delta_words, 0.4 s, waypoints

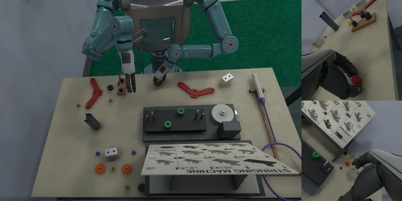R -134 654 462, 0 100 0, 0 0 -100, 96, tips 15 -12 123, 21 106 124, 4 106 125. L -21 954 642, 0 100 0, 76 0 65, 30, tips 15 -26 124, 23 -70 125, 6 -71 125. Base. Camera 972, -8 88 47, 100 9 0

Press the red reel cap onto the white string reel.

R right 0 L left 1 down 1 tipaway 0 close 5t500496500i500504500m500506500
